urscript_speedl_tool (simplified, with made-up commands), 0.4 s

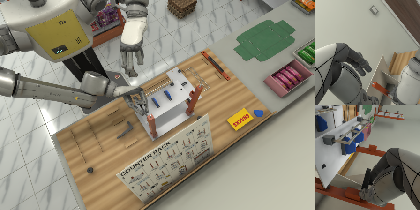R -71 670 250, 51 49 -71, 82 -3 57, 0, tips 17 40 134, 18 60 135, 7 49 68, -11 46 60. L -85 476 339, 10 94 -34, 21 31 93, 54, tips 13 -16 134, 25 -86 136, 7 -86 136, -11 -44 71. Base. Camera 1701, -2 92 38, 100 2 0

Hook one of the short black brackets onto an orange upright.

right: speedl(in_tool([0.000, 0.000, 0.000, 0.00, 0.00, 0.00]), a=5)
right: rq_move(219)
right: set_thumb([-0.005, -0.027, 0.000])
right: set_index([-0.004, 0.029, 0.000])
right: set_middle([0.000, -0.001, 0.016])
right: set_ring([0.000, -0.006, 0.020])
left: speedl(in_tool([0.000, 0.000, 0.000, 0.00, 0.00, 0.00]), a=5)
left: rq_move(121)
left: set_thumb([0.000, 0.000, 0.000])
left: set_index([0.000, 0.000, 0.000])
left: set_middle([0.000, 0.000, 0.000])
left: set_ring([0.000, 0.000, 0.000])
set_base([0.000, 0.000, 0.000])
